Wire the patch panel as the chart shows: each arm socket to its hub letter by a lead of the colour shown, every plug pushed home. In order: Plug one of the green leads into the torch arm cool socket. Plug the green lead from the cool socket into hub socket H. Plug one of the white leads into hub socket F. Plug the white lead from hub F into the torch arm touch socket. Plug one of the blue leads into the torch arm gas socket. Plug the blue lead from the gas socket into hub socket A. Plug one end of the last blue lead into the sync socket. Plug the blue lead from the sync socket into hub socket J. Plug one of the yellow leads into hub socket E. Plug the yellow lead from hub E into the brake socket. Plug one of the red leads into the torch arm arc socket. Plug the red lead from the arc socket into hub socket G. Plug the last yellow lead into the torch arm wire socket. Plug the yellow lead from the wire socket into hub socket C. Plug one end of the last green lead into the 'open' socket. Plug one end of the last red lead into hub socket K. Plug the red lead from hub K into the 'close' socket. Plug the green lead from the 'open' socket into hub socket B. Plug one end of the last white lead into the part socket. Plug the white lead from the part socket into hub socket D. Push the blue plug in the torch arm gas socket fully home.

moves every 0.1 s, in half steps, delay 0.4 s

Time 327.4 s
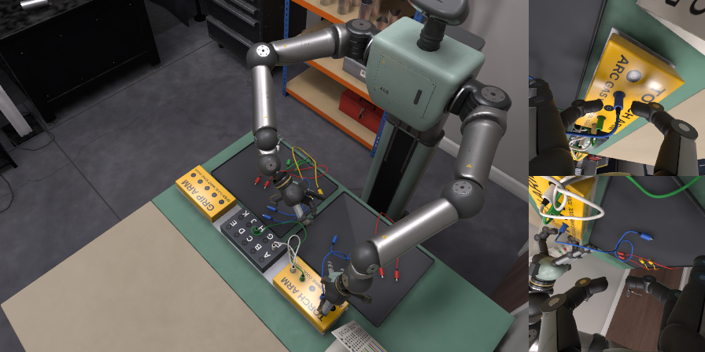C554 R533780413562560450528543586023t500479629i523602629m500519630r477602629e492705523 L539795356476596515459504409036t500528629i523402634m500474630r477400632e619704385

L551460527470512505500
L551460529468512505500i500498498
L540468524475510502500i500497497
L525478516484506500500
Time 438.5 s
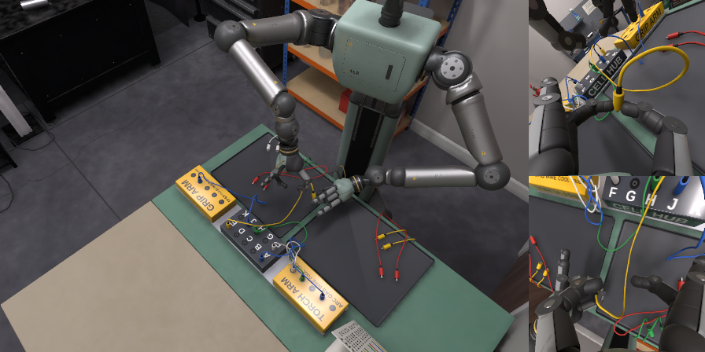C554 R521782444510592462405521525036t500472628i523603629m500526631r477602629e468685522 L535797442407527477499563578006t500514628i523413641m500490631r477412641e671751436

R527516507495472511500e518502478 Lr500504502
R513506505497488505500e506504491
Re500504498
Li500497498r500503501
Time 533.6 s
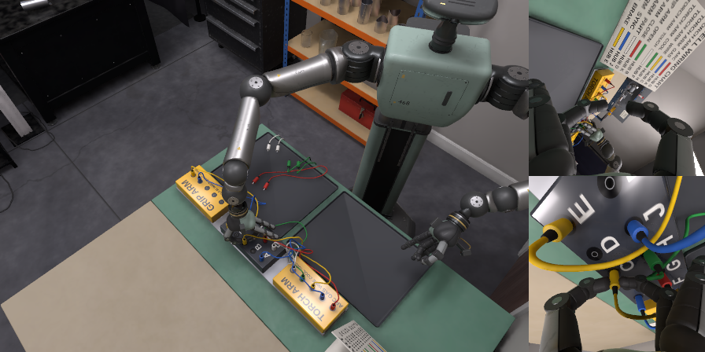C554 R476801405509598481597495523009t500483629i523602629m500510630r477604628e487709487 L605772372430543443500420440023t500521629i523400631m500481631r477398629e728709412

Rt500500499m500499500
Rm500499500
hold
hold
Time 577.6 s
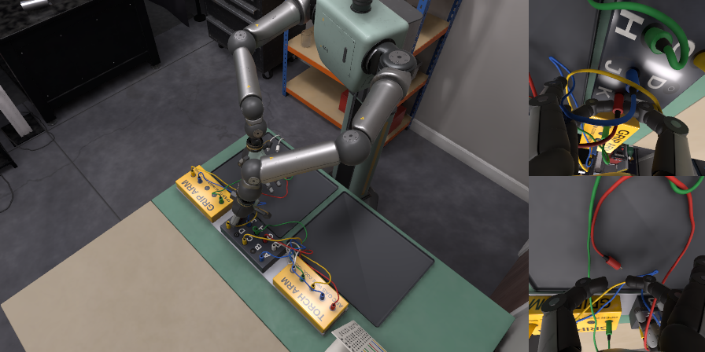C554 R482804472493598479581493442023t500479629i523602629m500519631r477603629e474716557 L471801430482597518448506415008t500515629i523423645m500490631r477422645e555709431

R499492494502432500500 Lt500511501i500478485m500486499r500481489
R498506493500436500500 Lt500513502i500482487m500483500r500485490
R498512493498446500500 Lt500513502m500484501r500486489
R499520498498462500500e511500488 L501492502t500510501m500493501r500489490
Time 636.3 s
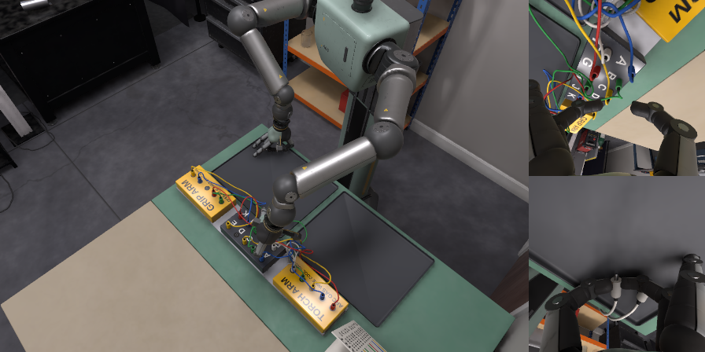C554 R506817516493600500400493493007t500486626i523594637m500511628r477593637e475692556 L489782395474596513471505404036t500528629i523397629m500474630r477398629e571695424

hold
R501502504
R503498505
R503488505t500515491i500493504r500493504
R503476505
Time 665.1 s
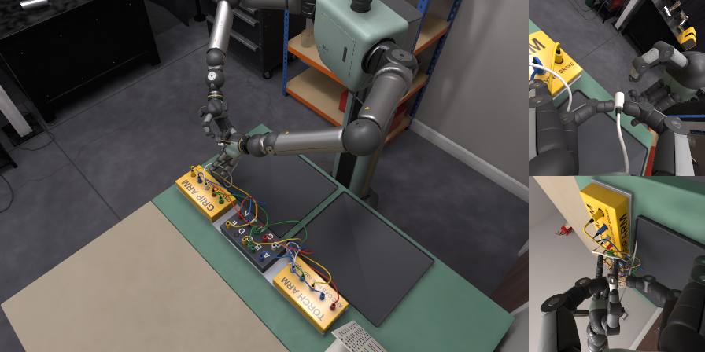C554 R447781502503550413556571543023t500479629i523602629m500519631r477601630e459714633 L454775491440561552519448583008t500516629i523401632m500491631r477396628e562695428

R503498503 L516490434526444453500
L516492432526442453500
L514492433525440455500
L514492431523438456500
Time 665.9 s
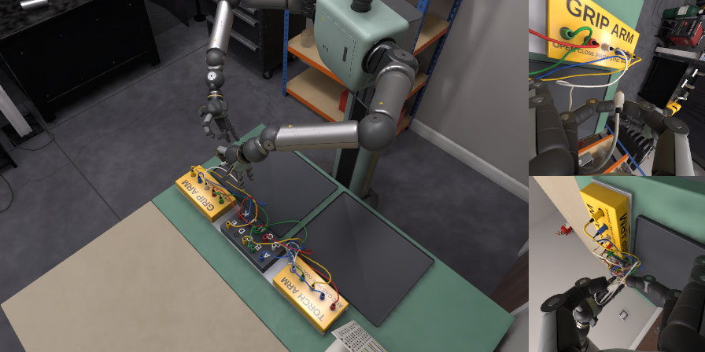C554 R447781502503550413556571543023t500479629i523602629m500519631r477601630e459714633 L459770461454580538424442530008t500516629i523401632m500491631r477396628e567690426

L514506433514432466500
L514510433514430468500
L513514435512430468500
L514514433509428469500
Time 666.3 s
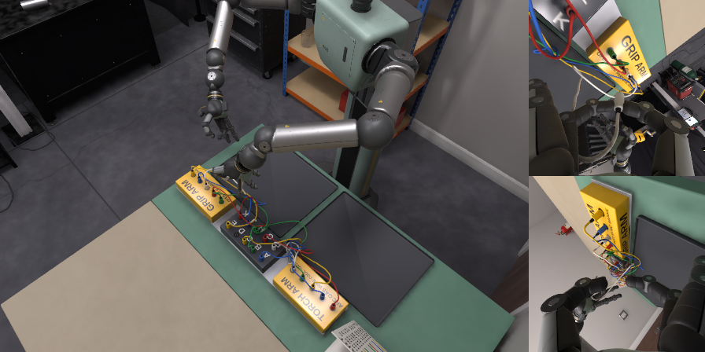C554 R447781501504550413556571543023t500479629i523602629m500519631r477601630e459714633 L462770445463588530408468479008t500516629i523401632m500491631r477396628e564688428

L514514433507426473500
L513524439504430476500
L512540443501436478500
L510556457500452484500
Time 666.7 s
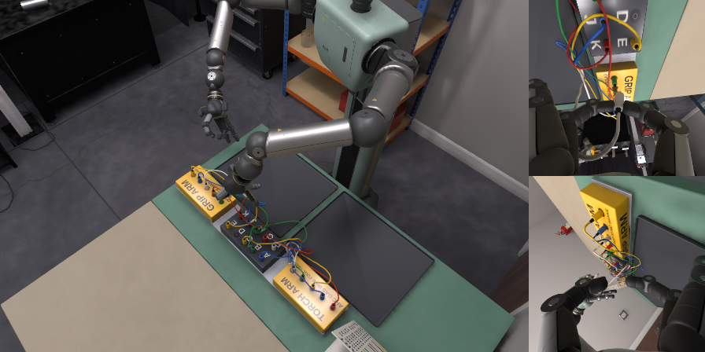C554 R447781501503550413556571543023t500479629i523602629m500519631r477601630e459714633 L465773430472594521428494431008t500516629i523401632m500491631r477396628e558690431

L507570473500470492500
L506568485499482496500
L506548491499488498500
L503524497
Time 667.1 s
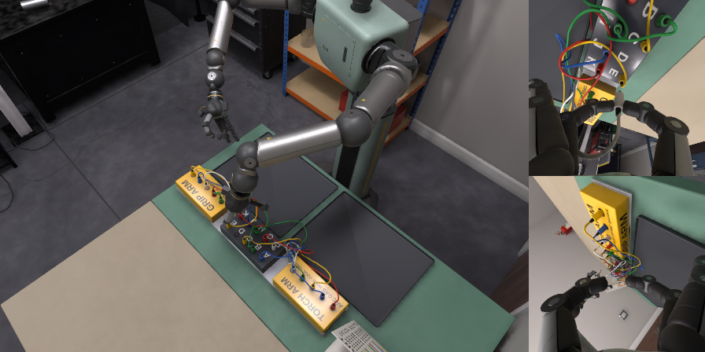C554 R447781502503550413556571543023t500479629i523602629m500519631r477601630e459714633 L467780417481597512471506405008t500516629i523401632m500491631r477396628e550696434

L503510503
hold
hold
hold
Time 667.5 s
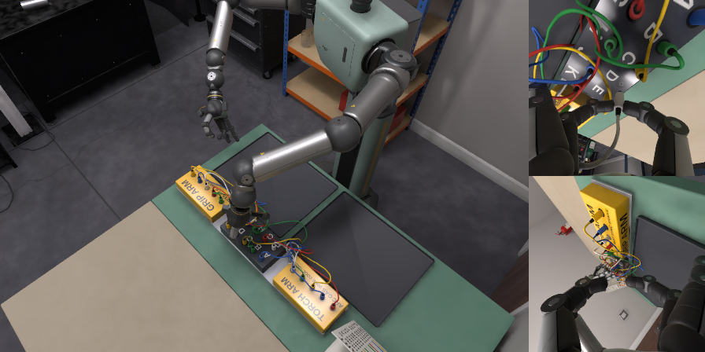C554 R447781501503550413556571543023t500479629i523602629m500519631r477601630e459714633 L468793413483598510484507402008t500516629i523401632m500491631r477396628e547703436

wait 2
R501498502
L503496503
hold
R501498502
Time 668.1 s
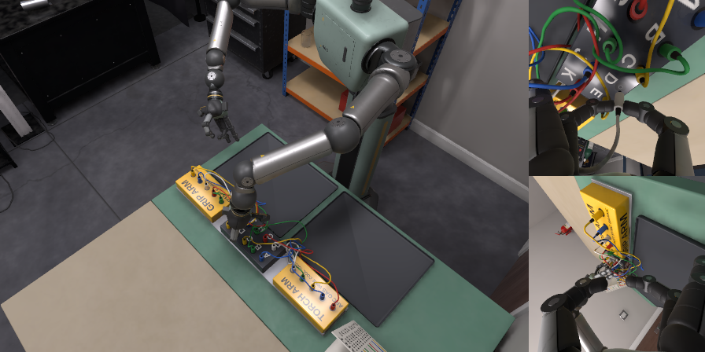C554 R447781502504550413556571543023t500479629i523602629m500519631r477601630e459714633 L468794413483598509484507402008t500516629i523401632m500491631r477396628e547703436

hold
L504500501
L508506502501498506500
L510510502501498513500
L508510500502500509500
L504510501
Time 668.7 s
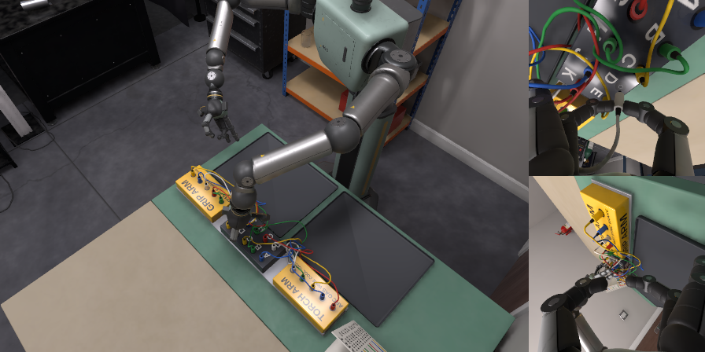C554 R447781502504550413556571543023t500479629i523602629m500519631r477601630e459714633 L468794413483598509484507402008t500516629i523401632m500491631r477396628e547703435

L500508502
L497508503
L500506502
L503506503
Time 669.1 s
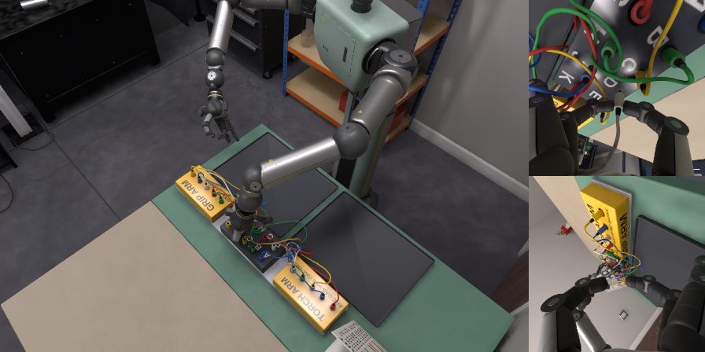C554 R448781502503550413555571543023t500479629i523602629m500519631r477601630e459714633 L469796413477597510484507402008t500516629i523401632m500491631r477396628e553705432

L505506503
hold
hold
L503512503500500500500
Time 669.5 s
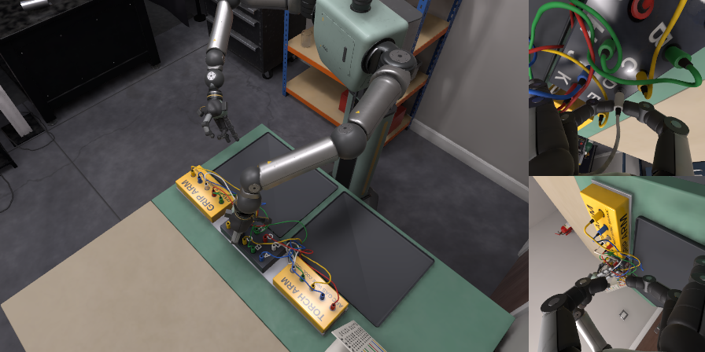C554 R447781502504550413556571543023t500479629i523602629m500519631r477601630e459714633 L468798413477597510484507401008t500516629i523401632m500490631r477396628e552706432

L503518503
L504522501
L503526503
L505524503
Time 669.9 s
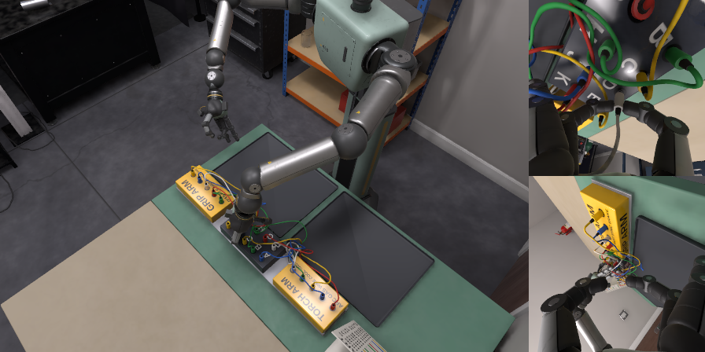C554 R447781502503550413556571543023t500479629i523602629m500519631r477601630e459714633 L468798413477597510484506401008t500516629i523401632m500490631r477396628e552706432

hold
L506506501
L506498501
L505496503
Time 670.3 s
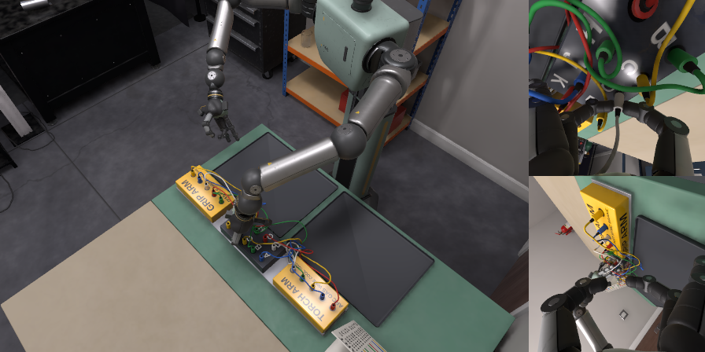C554 R447781502503550413555571543023t500479629i523602629m500519631r477601630e459714633 L468800413476597510484506401008t500516628i523401632m500490631r477396628e551707433

hold
hold
L505502503
L505510503501500502500
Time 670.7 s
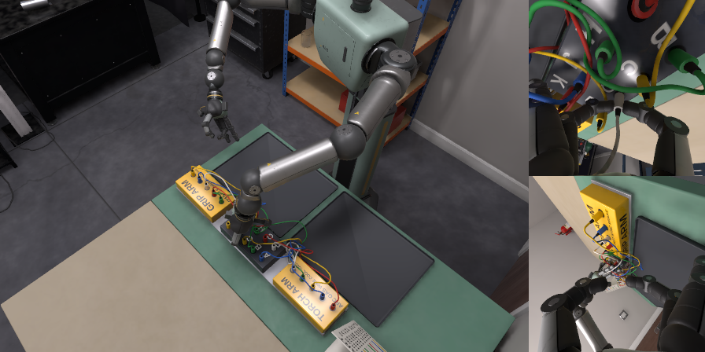C554 R447781502504550413556571543023t500479629i523602629m500519631r477601630e459714633 L468800413477597510484507401008t500516629i523401632m500490631r477396628e552707432

L505516503
L505522503
L505524503
L505522503
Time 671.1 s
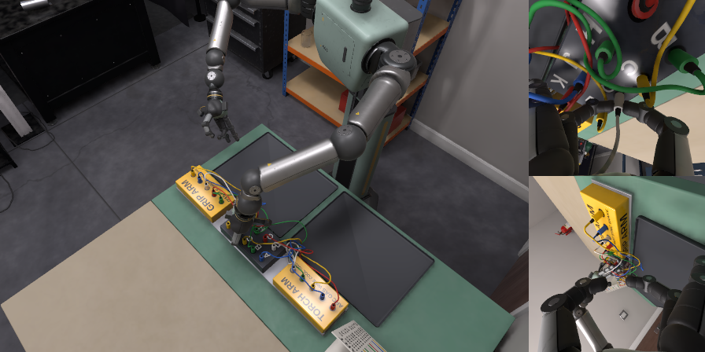C554 R447781502503550413556571543023t500479629i523602629m500519631r477601630e459714633 L468800413476597510484507401008t500516629i523401632m500490631r477396628e552707432

L506512501
L506500501
L506498501
hold
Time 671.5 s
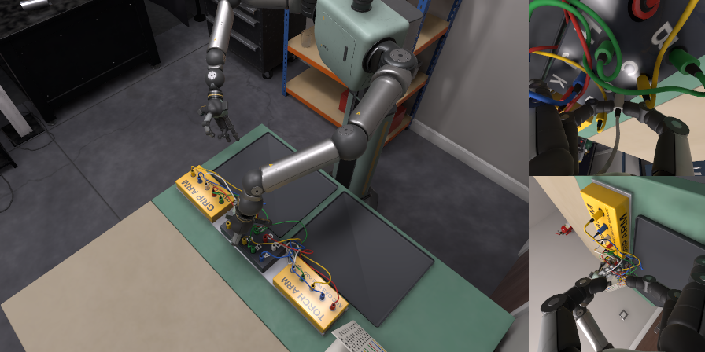C554 R447781502503550413555571543023t500479629i523602629m500519631r477601630e459714633 L468800413475596510484507401008t500516628i523401632m500490630r477396628e552708432

hold
hold
Lt500497500m500515490r500501501
Lt500501500m500492499
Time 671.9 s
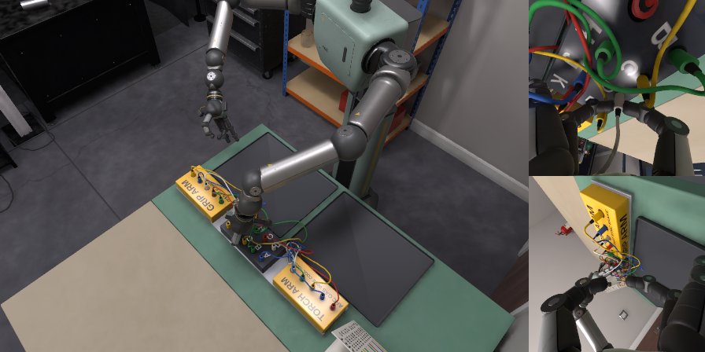C554 R447781502504550413556571543023t500479629i523602629m500519631r477601630e459714633 L468800413476597511484507402008t500516629i523401632m500490631r477396628e552707432

Lt500506501i500495495m500487499
Lt500509500m500482499
Lt500513500m500481499
Lt500508500i500495495m500485500
Lt500504500i500494494m500490500
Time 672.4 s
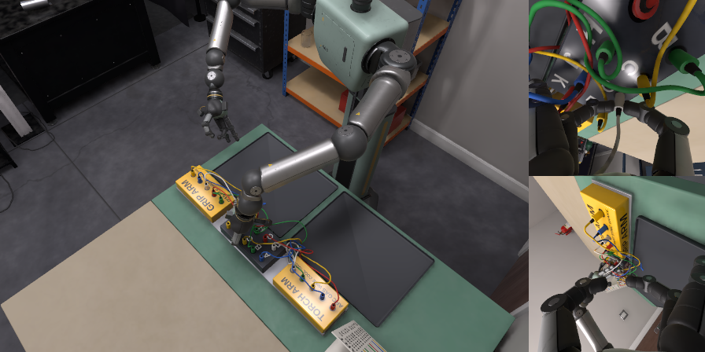C554 R447781502503550413556571543023t500479629i523602629m500519631r477601630e459714633 L468800413476597511484507402012t500517629i523401632m500488630r477397629e553707432

Lr500501500
Li500493493m500497501
Lt500499500i500493492m500499501
L503498505i500493492m500501502
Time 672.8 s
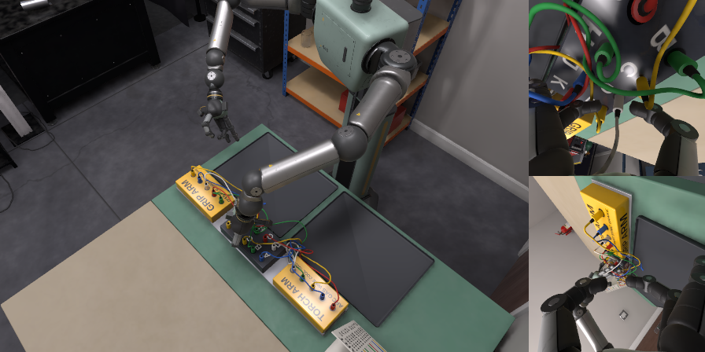C554 R447781502504550413556571543023t500479629i523602629m500519631r477601630e459714633 L468800413476597511484507402041t500528629i523400632m500469629r477397629e553707432

Li500494493m500502502r500499500
L503496503i500496495m500503502r500500501
L506492501i500498498m500503501r500500501e495492503
L506486501i500499499
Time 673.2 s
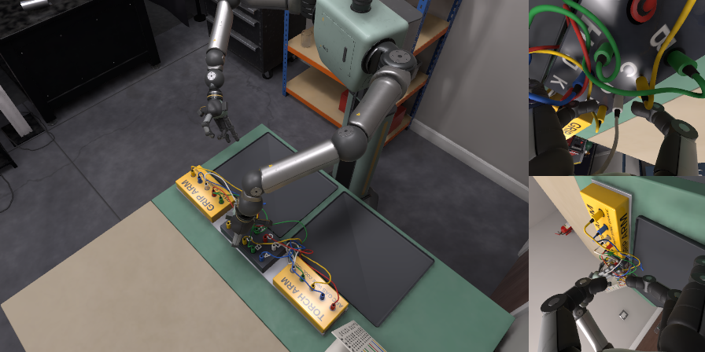C554 R447781502504550413556571543023t500479629i523602629m500519631r477601630e459714633 L468800413476596511484507402042t500528629i523397629m500468629r477398629e553707432

L505470497496500499500i500499499m500502500
L504454493492500500500i500499499r500499499
L502440484486500499500i500499499m500502500r500498498
L500436475482500498500i500499499
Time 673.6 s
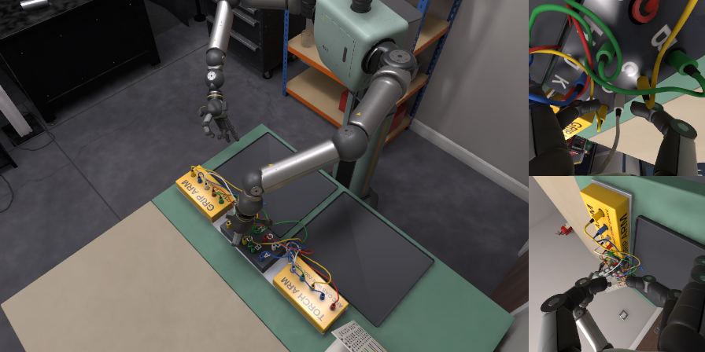C554 R447781502503550413556571543023t500479629i523602629m500519631r477601630e459714633 L469799413476597511484507402038t500527629i523397629m500472631r477398630e553705432

L496432472482500498500
L497432470484500496500i500499499r500497497
L499432471486500497500
L500438475488498499500
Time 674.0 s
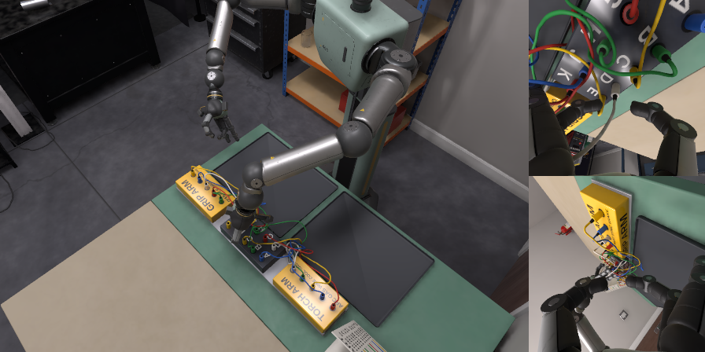C554 R447781502504550413556571543023t500479629i523602629m500519631r477601630e459714633 L469791410477597505484501401036t500527629i523397629m500474631r477399631e555701431

L501462486
L502488499498500500500
hold
L504500501
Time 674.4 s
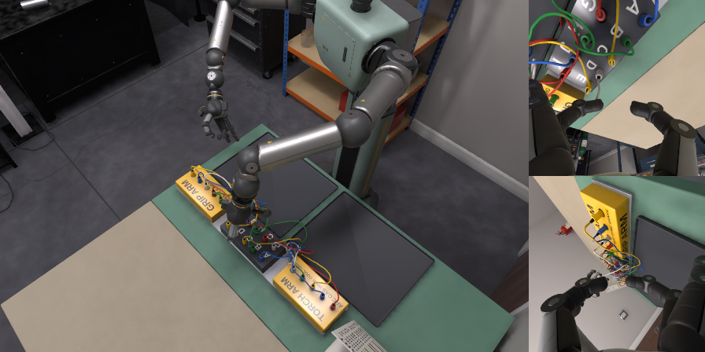C554 R447781502504550413556571543023t500479629i523602629m500519631r477601630e459714633 L468774403478597492484489402035t500527629i523398630m500474631r477399631e553691433

R502498499499498504500 L506496501500496500500
R507496487498496524500 L515480499501482506500
R510492476500496551500 L528468496503464513500
R515488463503494575500 L546478490506442520500e568498465
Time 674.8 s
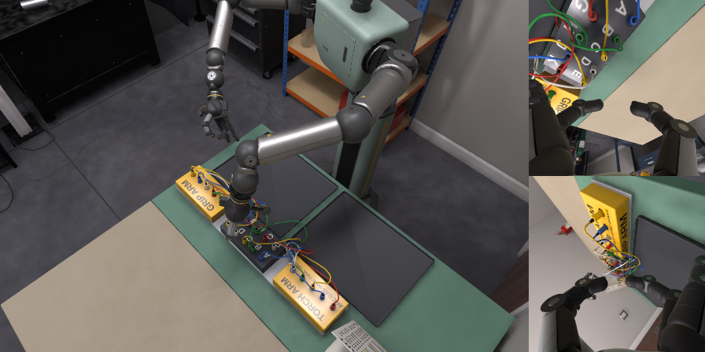C554 R447781502504550413556571543023t500479629i523602629m500519631r477601630e459714633 L468771401479597491484487402035t500527629i523398630m500474631r477399631e552690434

R517484455506492588500 L555496486508426525500
R517486453511492591500e488490431 L557508487509420529500
R515488454517494591500 L555514486512420534500
R513492454523496592500 L555516486514422536500
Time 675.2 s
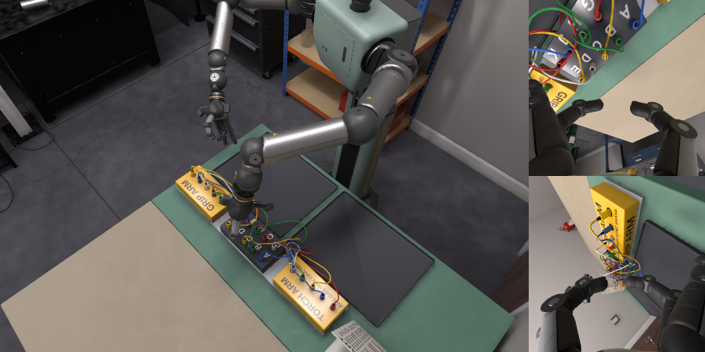C554 R448780498493549413533583544023t500479629i523602629m500519631r477601630e458713629 L471767400475596487505488401035t500527629i523398630m500474631r477399631e564689428

R515500454530498591500 L556516489517424539500
R517514455535500586500 L556514489519426542500
R517528455538502583500 L557514487521426542500
R514538460538502573500 L557514487522428544500
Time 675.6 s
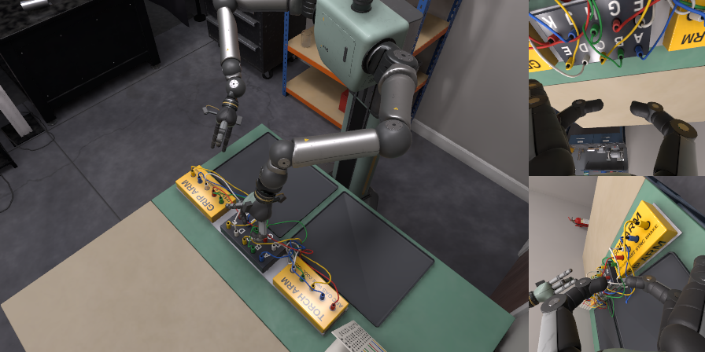C554 R450778487465544417471579554023t500479629i523602629m500519631r477601630e455711612 L483770397464590476562503422035t500527629i523398630m500474631r477399631e584696421

R510540467535504558500 L556514489524432547500e581520505
R507534479524504539500 L556512491525434549500
R506528491513502522500 L554512490527438550500
R502518500506502510500 L556514491531438553500
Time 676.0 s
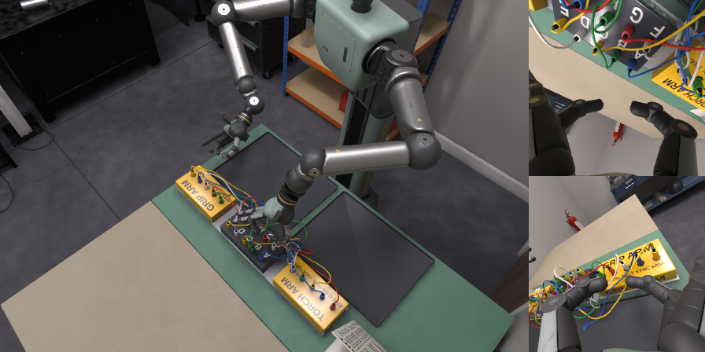C554 R453782477440535427434530569023t500479629i523602629m500519631r477601630e459710584 L495773393455582465588536469035t500527629i523398630m500474631r477399631e604704419

R501504502 L558514489532440555500
L559516487532444557500
L559516487531446559500
L559514487535448562500
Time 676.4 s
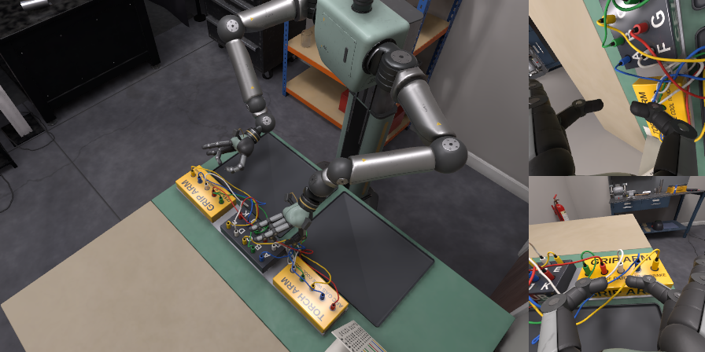C554 R454789473431529434431500572023t500479629i523602629m500519631r477601630e464712572 L507777389446571455571567522035t500527629i523398630m500474631r477399631e622707422

L556514489537452562500
L557514487537456562500
L557516487538458567500
L556514489538460567500e516506512
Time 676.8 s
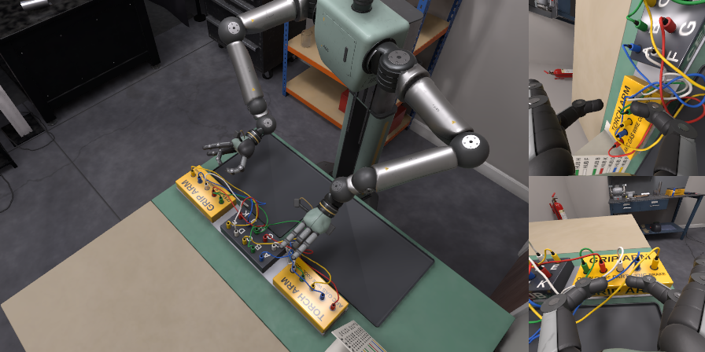C554 R454790473430529434431500573023t500479629i523602629m500519631r477601630e464713572 L519780386439559446519576562035t500527629i523398630m500474631r477399631e638708428

L556514489538464567500e509508506
L550510489533470561500e500508500
L541512491529476552500
L528512494520484538500
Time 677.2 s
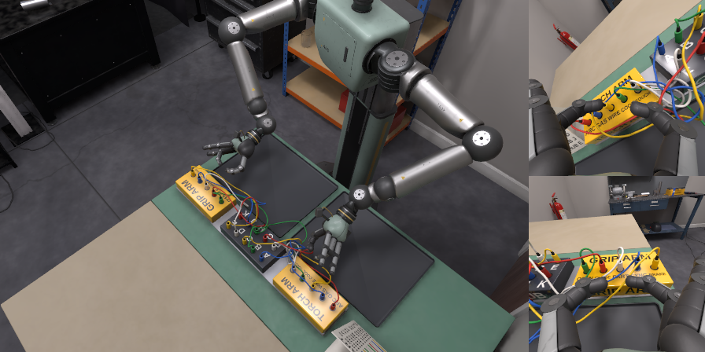C554 R454790473431529434431500573023t500479629i523602629m500519631r477601630e464713572 L532784382434545440463550578035t500527629i523398630m500474631r477399631e645708432

L517512498511492523500
L508508502506496510500
hold
hold
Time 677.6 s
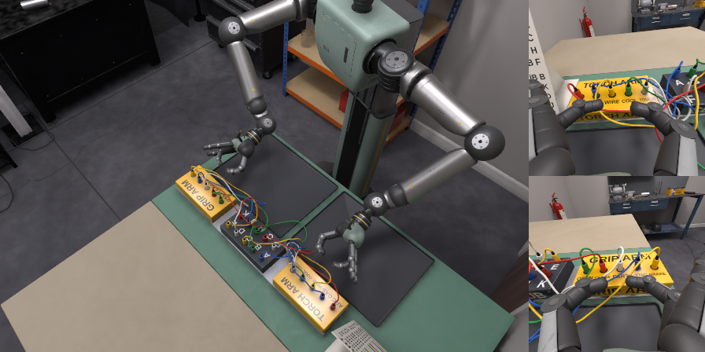C554 R454790473431529434431500573023t500479629i523602629m500519631r477601630e464713572 L542787380431532435433507574035t500527629i523398630m500474631r477399631e644709432

hold
hold
hold
R499500504 L498498501
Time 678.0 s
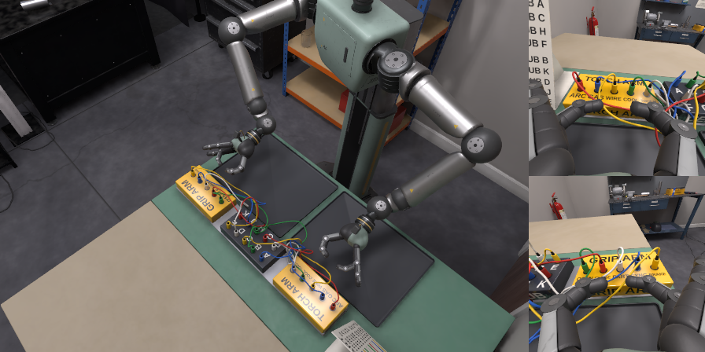C554 R454790473431529434431500573023t500479629i523602629m500519631r477601630e464713572 L543788379431530434431500572035t500527629i523398630m500474631r477399631e643710432

hold
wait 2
L484486523
L465478543
L448480564
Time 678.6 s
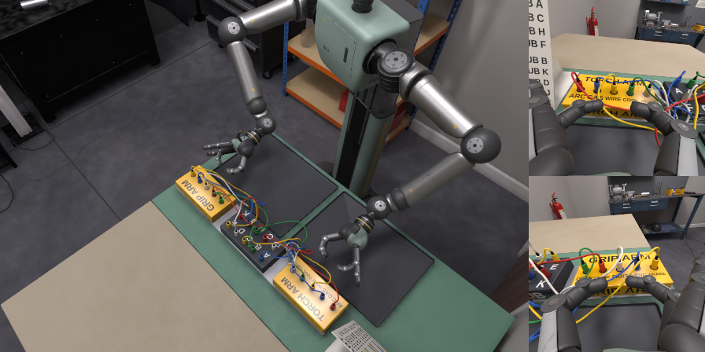C554 R454790473431529434431500573023t500479629i523602629m500519631r477601630e464713572 L543788379431530434431500573035t500527629i523398630m500474631r477399631e643710431

L434484579
L429488584
R501498502 L428488586
L430488588
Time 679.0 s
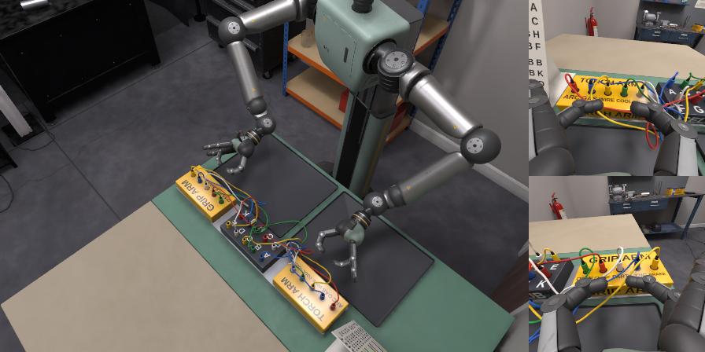C554 R454790473431529434431500573023t500479629i523602629m500519631r477601630e464713572 L538786385431530434431500573035t500527629i523398630m500474631r477399631e640711430

L430488586
L428488586e402566489
L429488584e407578500
L439490576e419584513
